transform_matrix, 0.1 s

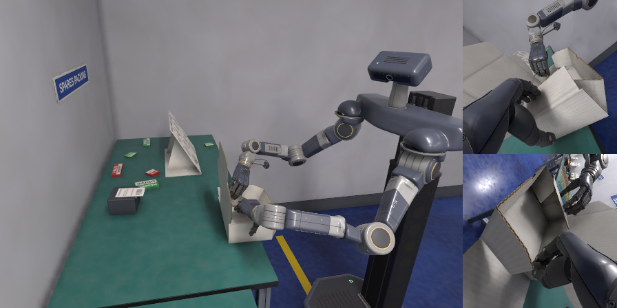R 605 -172 875, 48 -2 -88, 10 99 3, 0, tips 15 37 124, 21 49 125, 5 51 124, -12 52 120, -28 49 109. L 604 69 907, 16 -41 -90, -3 91 -42, 78, tips 15 -1 124, 21 -95 125, 4 -92 125, -12 -93 121, -28 -94 107. Base. Camera 863 977 1552, -19 -91 -38, -98 20 1
right matrix: -0.871 0.101 0.480 0.605 0.104 0.994 -0.020 -0.172 -0.480 0.033 -0.877 0.875; gripper: 0.000; thumb: 0.015 0.037 0.124; index: 0.021 0.049 0.125; middle: 0.005 0.051 0.124; ring: -0.012 0.052 0.120; little: -0.028 0.049 0.109
left matrix: -0.987 -0.029 0.158 0.604 -0.093 0.907 -0.411 0.069 -0.132 -0.420 -0.898 0.907; gripper: 0.078; thumb: 0.015 -0.001 0.124; index: 0.021 -0.095 0.125; middle: 0.004 -0.092 0.125; ring: -0.012 -0.093 0.121; little: -0.028 -0.094 0.107
base: 0.000 0.000 0.000

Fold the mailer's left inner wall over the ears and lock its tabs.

right matrix: -0.877 0.102 0.470 0.605 0.106 0.994 -0.018 -0.172 -0.469 0.034 -0.883 0.872; thumb: 0.016 0.042 0.123; index: 0.020 0.044 0.123; middle: 0.005 0.049 0.124; little: -0.027 0.049 0.109
left matrix: -0.988 -0.031 0.153 0.605 -0.090 0.914 -0.396 0.067 -0.127 -0.405 -0.905 0.902; gripper: 0.077; index: 0.021 -0.092 0.125; middle: 0.004 -0.092 0.126; little: -0.028 -0.094 0.108
